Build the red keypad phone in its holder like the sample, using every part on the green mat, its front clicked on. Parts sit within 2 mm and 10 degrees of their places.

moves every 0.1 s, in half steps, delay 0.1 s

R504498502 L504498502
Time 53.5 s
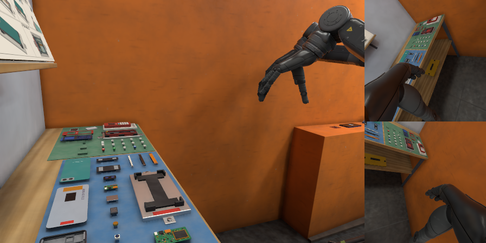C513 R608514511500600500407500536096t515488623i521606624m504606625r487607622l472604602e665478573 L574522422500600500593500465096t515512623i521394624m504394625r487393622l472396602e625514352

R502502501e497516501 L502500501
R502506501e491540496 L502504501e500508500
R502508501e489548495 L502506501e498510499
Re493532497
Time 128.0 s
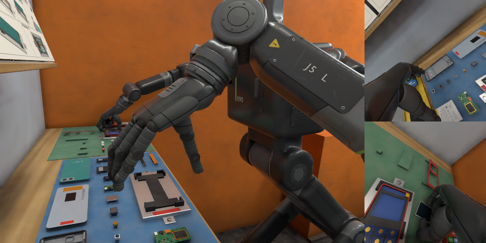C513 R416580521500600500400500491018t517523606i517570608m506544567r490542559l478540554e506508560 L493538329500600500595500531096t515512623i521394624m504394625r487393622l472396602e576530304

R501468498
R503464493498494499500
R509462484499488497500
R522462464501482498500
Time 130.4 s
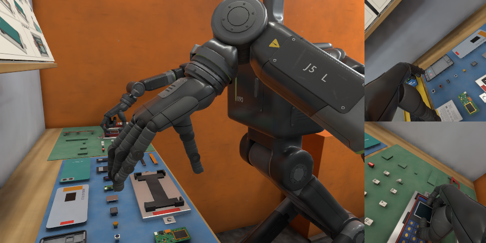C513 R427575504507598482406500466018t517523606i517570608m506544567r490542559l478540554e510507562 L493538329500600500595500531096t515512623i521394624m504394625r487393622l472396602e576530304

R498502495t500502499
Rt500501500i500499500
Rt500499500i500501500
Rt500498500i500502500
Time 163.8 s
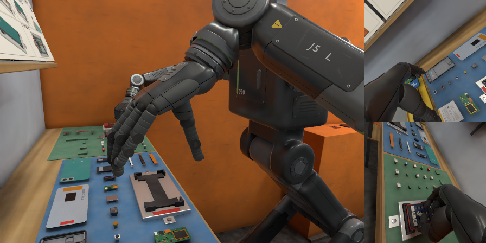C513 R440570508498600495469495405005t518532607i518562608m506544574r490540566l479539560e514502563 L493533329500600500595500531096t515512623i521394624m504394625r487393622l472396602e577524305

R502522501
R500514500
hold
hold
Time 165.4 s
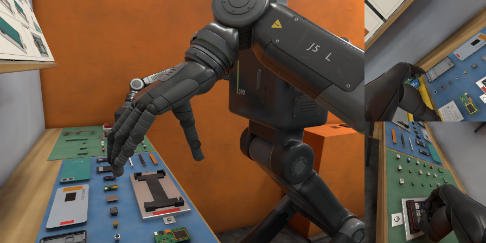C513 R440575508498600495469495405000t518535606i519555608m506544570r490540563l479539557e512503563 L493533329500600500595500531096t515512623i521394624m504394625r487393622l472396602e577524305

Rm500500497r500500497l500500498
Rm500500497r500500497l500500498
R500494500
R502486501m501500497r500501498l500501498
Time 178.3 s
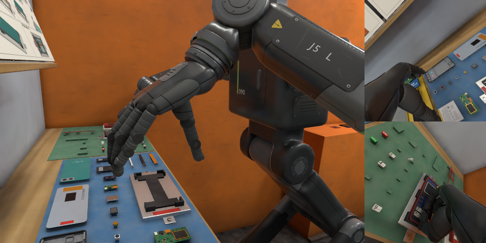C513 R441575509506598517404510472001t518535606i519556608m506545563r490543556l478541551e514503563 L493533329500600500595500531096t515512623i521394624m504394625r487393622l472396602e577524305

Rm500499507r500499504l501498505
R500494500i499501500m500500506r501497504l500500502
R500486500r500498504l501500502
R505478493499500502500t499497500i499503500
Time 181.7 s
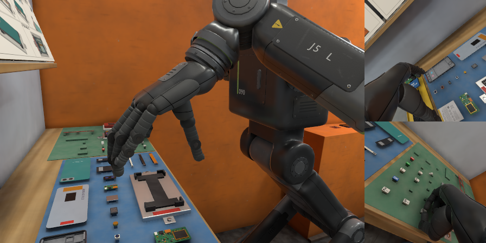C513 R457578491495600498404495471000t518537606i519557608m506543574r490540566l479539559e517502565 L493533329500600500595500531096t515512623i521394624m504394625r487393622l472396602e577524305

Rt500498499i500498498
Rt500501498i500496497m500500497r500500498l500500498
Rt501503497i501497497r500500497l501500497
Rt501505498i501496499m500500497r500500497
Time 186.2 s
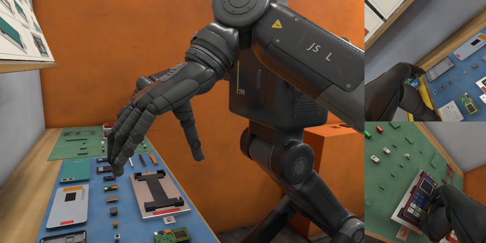C513 R440575513507598517405512472000t518536606i519558608m507544567r490541559l478541553e515502564 L493533329500600500595500531096t515512623i521394624m504394625r487393622l472396602e577524305

R501494498m500500506r500500503l501498505
R501488498m500500505r500500502l501499503
R501478494t500497500i499503500r500500502l500500503
R502472486497500501500r500500502l500500502
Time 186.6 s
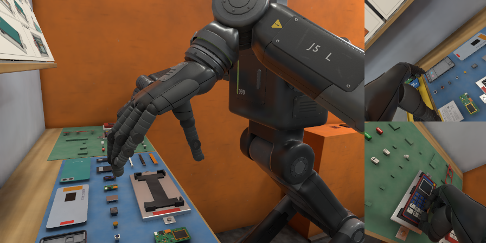C513 R440573512507598517405512472001t518535606i519559608m507544573r490541563l478540557e515502564 L493533329500600500595500531096t515512623i521394624m504394625r487393622l472396602e577524305

R503470467494500504500r500500502
R505474443491500505500r500500502
R507480423491500507500l501500501
R508488410490500509500r500499501
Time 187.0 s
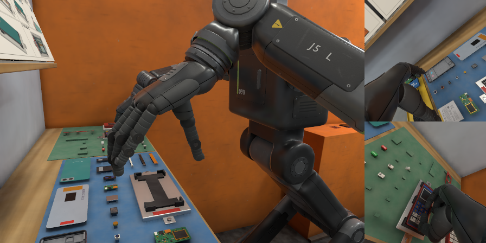C513 R441568502504599512404507471004t518533606i518561608m507544574r490541565l478540559e512503563 L493533329500600500595500531096t515512623i521394624m504394625r487393622l472396602e577524305

R508496405488500508500
R509502404488500508500m500500501
R508512410488500508500
R508520421489500506500
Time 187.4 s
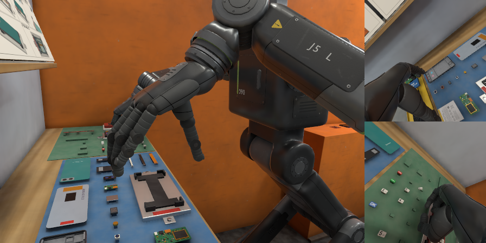C513 R442568484499600504404500471004t518533606i518561608m507544574r490540566l479540559e506507559 L493533329500600500595500531096t515512623i521394624m504394625r487393622l472396602e577524305

R507524442491500505500
R506524466494500504500e481514483
R502518486497500503500
R500508496
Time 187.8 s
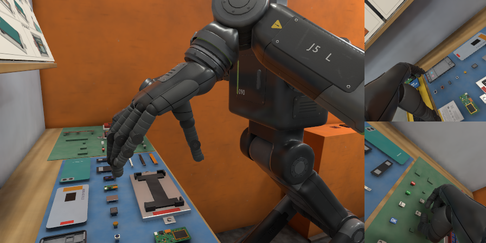C513 R443573473495600499404495472004t518533606i518561608m507544575r490540566l479540559e499512554 L493533329500600500595499531096t515512623i521394624m504394625r487393622l472396602e576524304

hold
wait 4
R499498502
hold
hold
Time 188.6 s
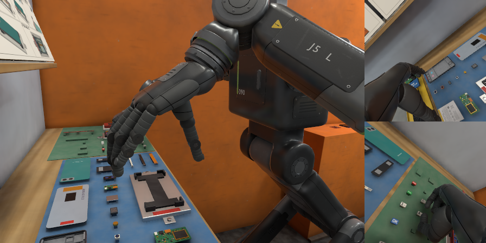C513 R443573474495600499404495471004t518533606i518561608m507544575r490540566l479540559e499513554 L493533329500600500595500531096t515512623i521394624m504394625r487393622l472396602e576524304

hold
R500510500
R500522500
R502524501
R500518500
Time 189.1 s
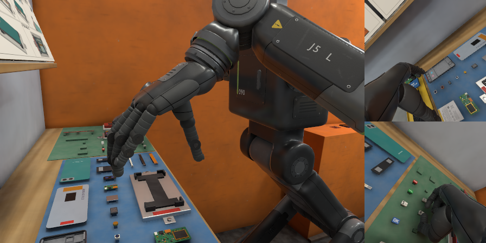C513 R443577474495600499404495471004t518533606i518561608m507544575r490540566l479540559e499514553 L493533329500600500595500531096t515512623i521394624m504394625r487393622l472396602e576524304

R500510500
hold
hold
Rt500502500i501497500
Rt500505500i501495500
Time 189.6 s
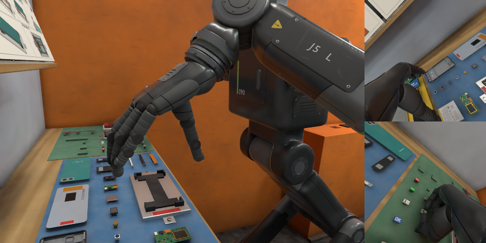C513 R443578474495600499404495471004t518533606i518561608m507544575r490540566l479540559e499514553 L493533329500600500595500531096t515512623i521394624m504394625r487393622l472396602e576524304

Ri501495500
Ri500495500
Rt500497500i500499500
Rt500499499i500498498m500500499
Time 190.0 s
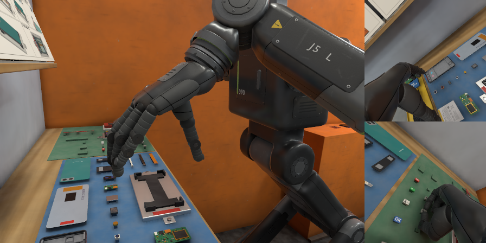C513 R443578473495600499404495471000t518536607i519556609m507544575r490540566l479540559e499514553 L493533329500600500595500531096t515512623i521394624m504394625r487393622l472396602e576524304

Rt500502498i501496497m500500497r500500497l500500497
Rt500504498i501495498
Rm500500497r500500497
Rt500505498m500500497r500500497l501501498
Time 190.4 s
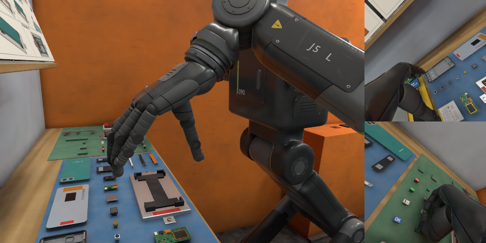C513 R443578474495600499404495471000t518535606i519555608m507544572r490540563l479540557e499514553 L493533329500600500595500531096t515512623i521394624m504394625r487393622l472396602e576524304

Rm500500497l501501498
Rm500500497r500500497l500501498
Rm500500497r500501497l500500498
hold
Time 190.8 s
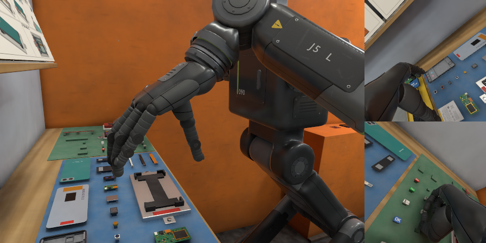C513 R443578474495600499404495471000t518535606i519555608m507544568r490540560l479541554e499514553 L493533329500600500595500531096t515512623i521394624m504394625r487393622l472396602e576524304

R500496500m500500497r500501498l500501498
R502488501
R500478504498500499500
R499466513495500496500m500501498r500501499l500500499
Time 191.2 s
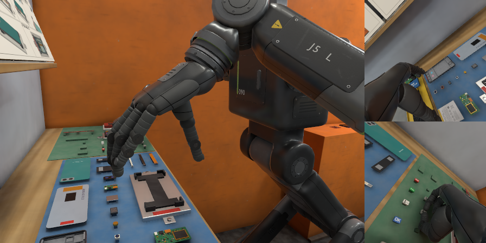C513 R443577474495600498404495471000t518535606i519555608m507544565r490541558l478542552e500513554 L493533329500600500595499531096t515512623i521394624m504394625r487393622l472396602e576524304

R495462531493500491500
R493462556493502486500
R489468580489502484500r499501499
R489478596486500483500
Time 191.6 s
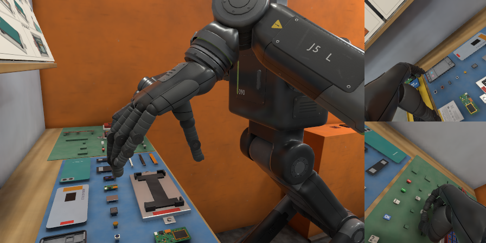C513 R442570482503600494404501472000t518535606i519555608m507545563r490542557l478542551e507507559 L493533329500600500595500531096t515512623i521394624m504394625r487393622l472396602e576524304

R488490599486500483500
R491504587489502484500
R493516567491502485500
R497520542494500489500
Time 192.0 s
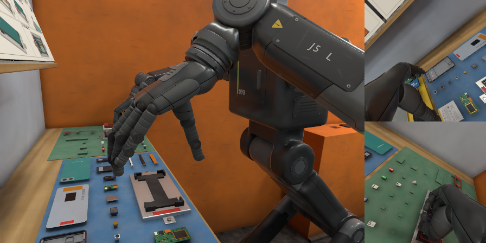C513 R441568499513598486404508473000t517535606i519555608m507545563r489542556l478542551e515502564 L493533329500600500595500531096t515512623i521394624m504394625r487393622l472396602e576524304

R498518521
R499508508499500497500
hold
hold
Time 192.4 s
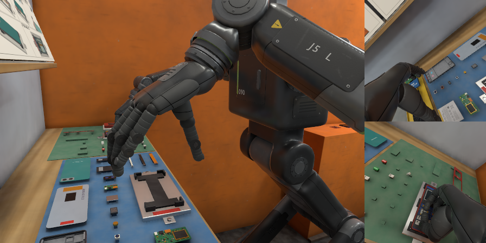C513 R440572505518597483405513472000t517535606i519555608m507545563r489542556l478542551e516502564 L493533329500600500595500531096t515512623i521394624m504394625r487393622l472396602e577524304

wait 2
R501500498
R502500496
hold
R501498498
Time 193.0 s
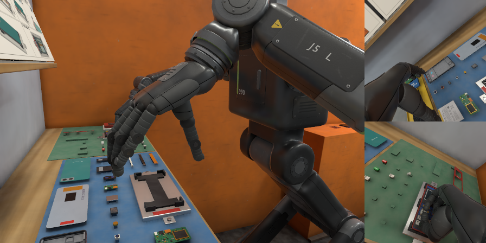C513 R440572504518597482405513472000t517535606i519555608m507545563r489542556l478542551e516502564 L493533329500600500595500531096t515512623i521394624m504394625r487393622l472396602e576524304

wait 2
R500508500507502505500
R503516499509506508500
R503516497
R501508498504502502500
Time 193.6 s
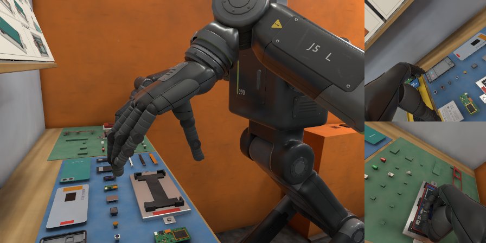C513 R440574504514598486404510475000t517535606i519555608m507545563r489542556l478542551e516502564 L493533329500600500595500531096t515512623i521394624m504394625r487393622l472396602e576524304

R500504500502500501500
R500500500
R499498502
R496498500t501504498i500496498
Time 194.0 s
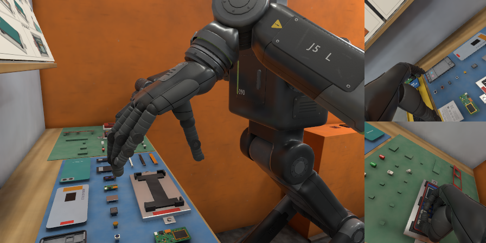C513 R440575504514598487404510475000t517535606i519555608m507545563r489542556l478542551e516502564 L493533329500600500595500531096t515512623i521394624m504394625r487393622l472396602e576524304

Rt500501499i500499499
Rt500499500i500501500
Rt500499500i500502500
hold
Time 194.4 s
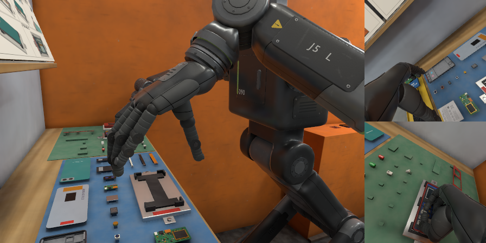C513 R440575504514598487404510475000t517535606i519555608m507545563r489542556l478542551e515503564 L493533329500600500595500531096t515512623i521394624m504394625r487393622l472396602e576524304

Ri500503500m500499504r500499502l500499501
Rt500501500m500498507r500498506l501497503
Rm500498507l501498505
R500494500m500500506l501499503
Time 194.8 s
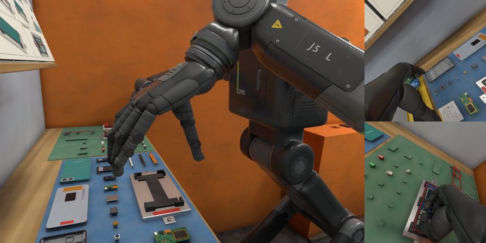C513 R440575504514598487404510475001t517535606i519558608m507543568r490541560l478539554e515503564 L493533329500600500595500531096t515512623i521394624m504394625r487393622l472396602e576524304

R500486500m500501504r500500502l500500502
R505478493t500498500i499502500r500500502l500500502
R513474486503498503500m499500502
R529474469505498509500r500500502l501500502
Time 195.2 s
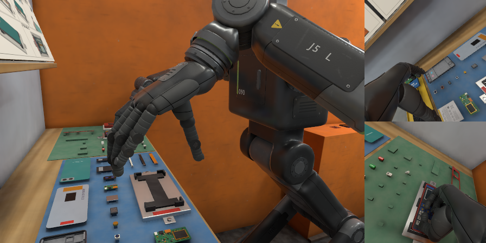C513 R440572504514598487404510475002t517534606i518560608m507544573r490540563l478539557e516502564 L493533329500600500595500531096t515512623i521394624m504394625r487393622l472396602e576524304

R546476450506498511500m500500501r500500502l501500502
R560484432508498512500
R566494424509496515500
R565506426509496515500
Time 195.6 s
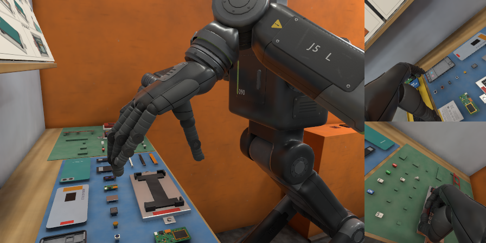C513 R450568493505600492403503474003t517533606i518561608m506543574r490541566l479539559e517502565 L493533329500600500595500531096t515512623i521394624m504394625r487393622l472396602e576524304

R557514433508498512500
R544520447506498511500
R527522468505498509500
R513518484
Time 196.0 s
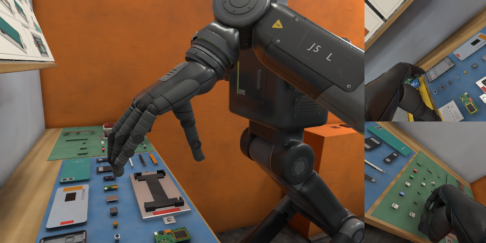C513 R460571482497600497404496472003t517533606i518561608m506543574r490541566l479539559e512506562 L493533329500600500595500531096t515512623i521394624m504394625r487393622l472396602e576524304

hold
R501500498500500500500
hold
hold
hold
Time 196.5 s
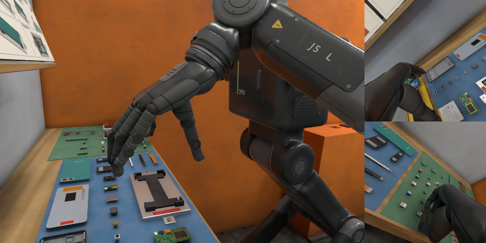C513 R461573480495600498404495472003t517533606i518561608m506543574r490541566l479539559e510508561 L493533329500600500595500531096t515512623i521394624m504394625r487393622l472396602e576524304

R499500502
hold
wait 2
R499512502
R499522502e494500498
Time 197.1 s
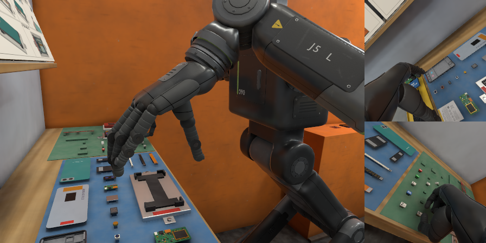C513 R461573480495600498404495472003t517533606i518561608m506543574r490541566l479539559e511508561 L493533329500600500595500531096t515512623i521394624m504394625r487393622l472396602e576524304

R500524500
R499516497
R500510500
hold
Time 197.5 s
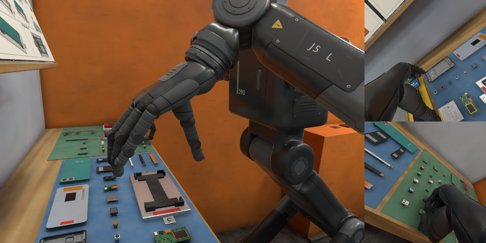C513 R461578480495600498404495472003t517533606i518561608m506543574r490541566l479539559e509508561 L493533329500600500595500531096t515512623i521394624m504394625r487393622l472396602e576524304

hold
Rt500503500i500497500
R500500500t500505500i501495500
Ri501495500
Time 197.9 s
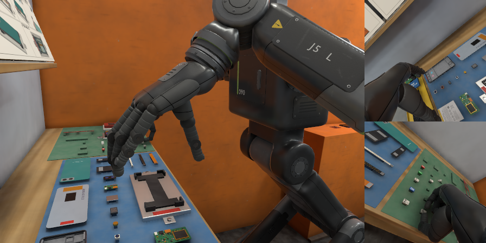C513 R461578480495600498404495472000t517536606i518558608m506543574r490541566l479539559e509508561 L493533329500600500595500531096t515512623i521394624m504394625r487393622l472396602e576524304

Ri501495500
Rt500498500i500498499
Rt500500498i500497497m500500498r500500499l500500499
Rt501503497i501496496m500500497r500500497l501500497
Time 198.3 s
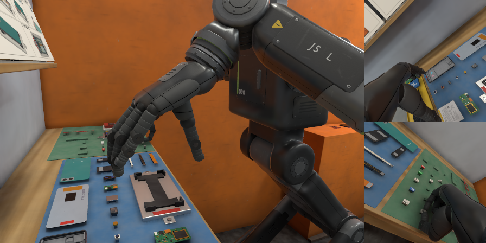C513 R461578480495600498404495472000t517535606i519555608m507543574r490541565l479539559e509508561 L493533329500600500595500531096t515512623i521394624m504394625r487393622l472396602e576524304

Ri501497498m500500497
Rt501505498i501496499m500500497r500500497l501501497
Ri500496499m500500497r500500497
Rm500500497l500500498
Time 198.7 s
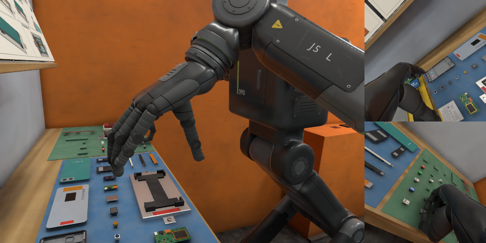C513 R461578480495600498404495472000t518536606i519555608m507544570r490541562l479539556e509508561 L493533329500600500595500531096t515512623i521394624m504394625r487393622l472396602e576524304

Rm500500497r500501497l500500498
R500496500
R500488500m500500497r500501497l500501498
R499478502502500501500
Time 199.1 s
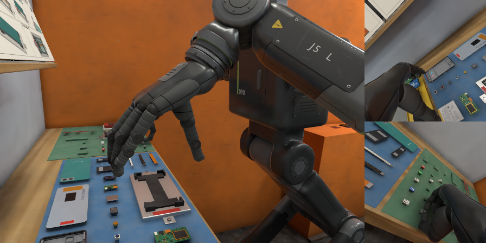C513 R461577480495600498404495472000t518536606i519555608m507544566r490541559l479540553e510508561 L493533329500600500595500531096t515512623i521394624m504394625r487393622l472396602e576524304

R496468505503500499500m500500497r500501498l500501498
R484462517506500496500
R470458535509500495500
R456464551511500494500m500501499r500501499l500501500
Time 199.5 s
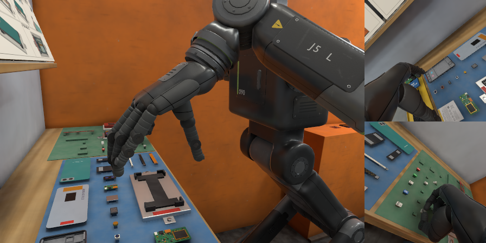C513 R458570484497600502404498472000t518536606i519555608m507544563r490542557l478541551e511505562 L493533329500600500595500531096t515512623i521394624m504394625r487393622l472396602e576524304

R449474563511502494500
R444484569511502494500
R440492572511502494500
R445502568511500494500
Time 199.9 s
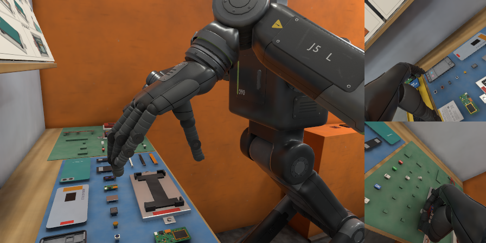C513 R447567498502599510404504473000t518536606i519555608m507545563r490543556l478542551e514502563 L493533329500600500595500531096t515512623i521394624m504394625r487393622l472396602e576524304

R451512559509502493500
R464518543509502495500
R477522527
R490518513504500500500
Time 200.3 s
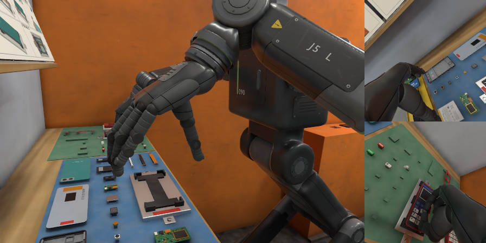C513 R439570507506599516404510474000t518536606i519555608m507545563r490543556l478542551e513503563 L493533329500600500595500531096t515512623i521394624m504394625r487393622l472396602e576524304

hold
hold
hold
hold
hold
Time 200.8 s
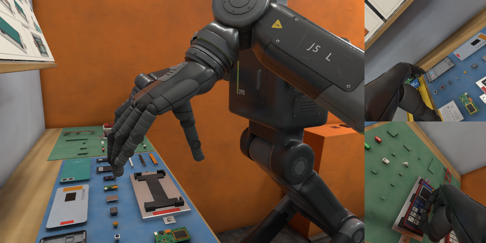C513 R439571508506598517404510474000t518536606i519555608m507545563r490543556l478542551e512504563 L493533329500600500595500531096t515512623i521394624m504394625r487393622l472396602e576524304

hold
R501498498
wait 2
R502506501500494500500
R503516503499490502500
R503516503499492502500
R502510501
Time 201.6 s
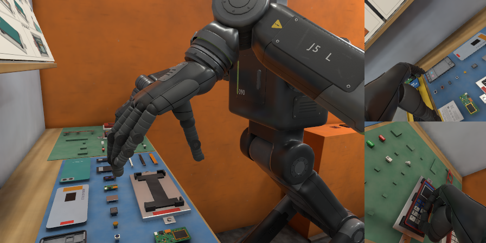C513 R439574509504598517405509470000t518536606i519555608m507545563r490543556l478542551e513504563 L493533329500600500595500531096t515512623i521394624m504394625r487393622l472396602e576524304

R500504500
hold
R499498497
R500498496t500504498i501497498
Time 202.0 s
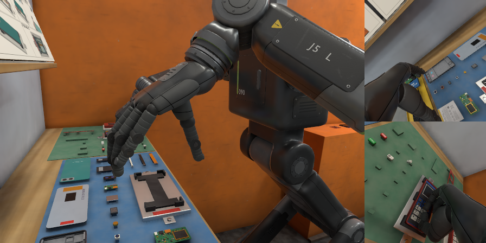C513 R439575509504599517405509469000t518536606i519555608m507545563r490543556l478542551e513504563 L493533329500600500595500531096t515512623i521394624m504394625r487393622l472396602e576524304

Rt500501499i500499499
Rt500499500i500501500
Rt500498500
Ri500501500
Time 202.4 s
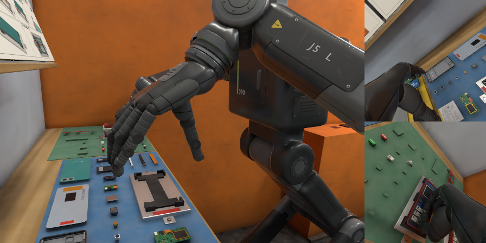C513 R439575508504599517405509469000t518535606i519556608m507545563r490543556l478542551e513504563 L493533329500600500595500531096t515512623i521394624m504394625r487393622l472396602e576524304

Rt500501500i500502500m500499505r500500503l500500502
Rm500499506r500499504l501498505
Rm500500506r500496505l500499503
R500494500m500500506r500498505l501498505
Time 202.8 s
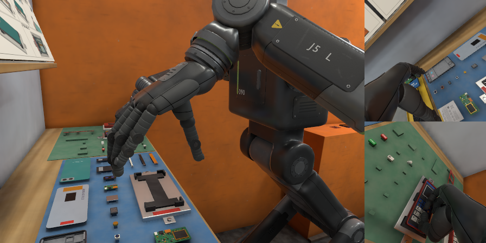C513 R439575508504599517405509469000t518536606i519558608m507544569r490541560l478540555e513504563 L493533329500600500595500531096t515512623i521394624m504394625r487393622l472396602e576524304

R500488500m500500505r500501504
R499478493t500497501i500503500m500500502r500501503
R498472484497500501500m499500502r500500502l500500502
R497472466495500502500t500498500
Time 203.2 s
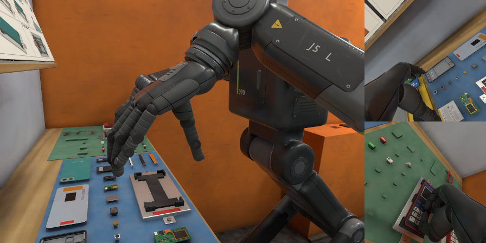C513 R439571507504599516405508469003t518534607i519560608m506543573r490541565l479539559e513504563 L493533329500600500595500531096t515512623i521394624m504394625r487393622l472396602e576524304

R495474446491502505500m500500501r500499501
R493480425489502504500i499500500
R492488414489502504500e455516474
R489496408489502506500
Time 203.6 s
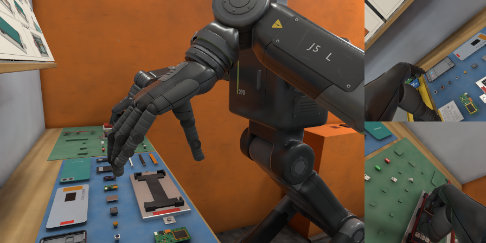C513 R437567495501599510405504470004t518533606i518561608m506543574r490540566l478539560e509505561 L493533329500600500595500531096t515512623i521394624m504394625r487393622l472396602e576524304

R489502410488502508500
R491512415489502506500
R493518425489502504500
R496524444491500505500
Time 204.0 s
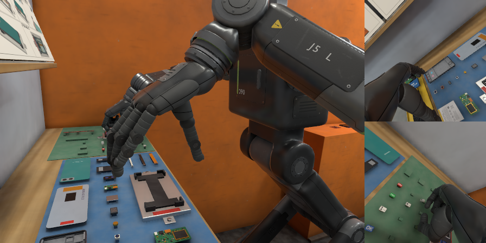C513 R435569475497600502404497472004t518533606i518561608m506543574r490540566l478539560e496512551 L493533329500600500595500531096t515512623i521394624m504394625r487393622l472396602e577524305

R497524466494500504500
R500518485
R502508496
hold
